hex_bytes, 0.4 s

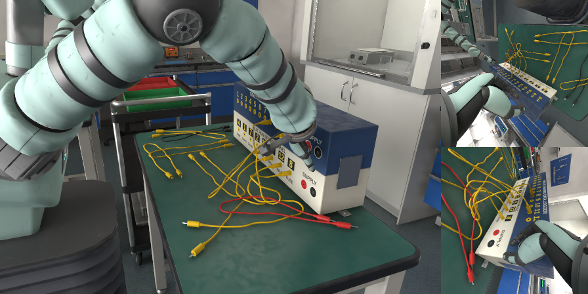R 193 313 639, 48 87 3, -4 -1 100, 8, tips 13 24 105, 13 54 105, 5 36 62. L -136 56 1101, 51 71 48, -31 -37 87, 8, tips 12 -25 104, 13 -54 105, 6 -37 63. Base. Camera 458, 0 39 92, 100 1 0

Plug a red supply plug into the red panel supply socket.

73F5E7AC98AA8F38D1E458008008008008008008008008007FF7FB7FB800800800E57800800800800800800800800800800800800
